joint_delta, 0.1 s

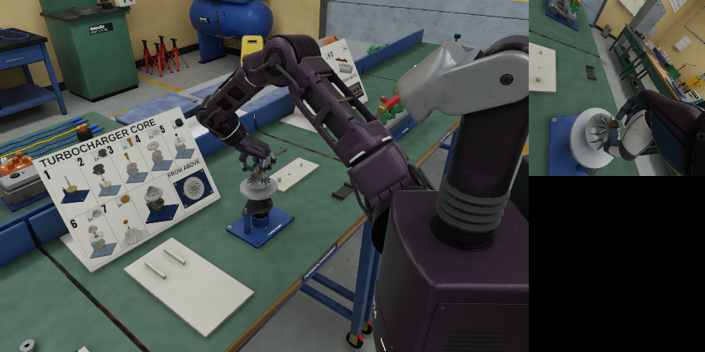R joints -40 143 -23 81 -35 81 -28, 327 -498 178, 0 0 -100, -100 -9 0, 10, tips 15 24 90, 14 56 92, 6 38 57, -9 34 50, -18 34 45. Torso joints 688. Base. Camera 252 360 716, 6 -84 -54, -100 -5 -3

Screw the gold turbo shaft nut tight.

R518510498540455465471500t500500500i500500500m500500504r500500504l501499504 B500500500
